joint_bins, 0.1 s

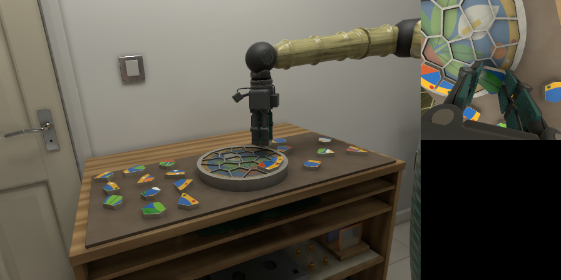R joints 97 46 84 117 94 87 -140, 646 -131 90, 0 0 -100, 51 -86 0, 39. Torso joints 633. Base. Camera 74 440 343, 79 -53 -30, -57 -82 -7

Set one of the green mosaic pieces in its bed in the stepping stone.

128 127 128 128 128 128 126 72 128 128 128 128
